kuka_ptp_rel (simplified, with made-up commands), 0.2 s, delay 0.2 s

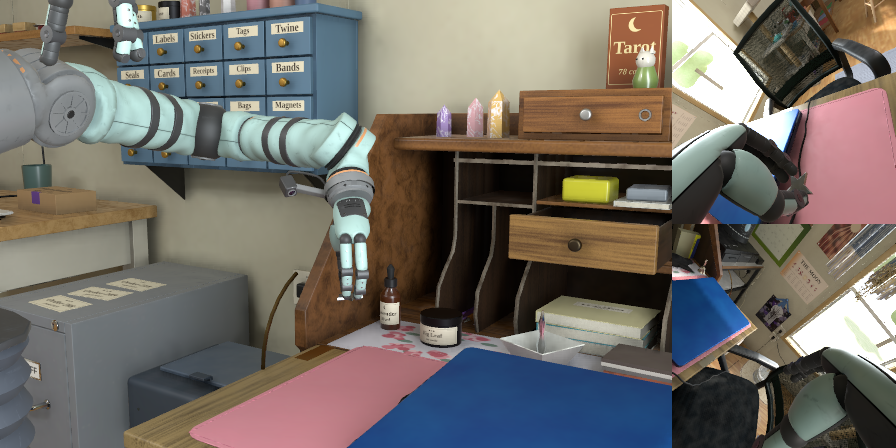R joints 144 39 -88 108 -112 96 -111, 401 55 1153, 0 0 -100, 100 0 0, 81, tips 13 -10 103, 18 89 104, 3 90 105. L joints -14 79 17 109 123 -65 -23, 393 425 887, 3 -4 -100, -71 70 -5, 17, tips 13 -21 104, 17 -49 105, 4 -52 105. Torso joints 212. Camera 882 -305 1106, -56 81 -15, 82 57 -1

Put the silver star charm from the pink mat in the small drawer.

L: PTP_REL {A1 1.54, A2 3.56, A3 0.79, A4 -5.02, A5 -0.41, A6 1.32, A7 5.46}
L: GRIP(1.3)
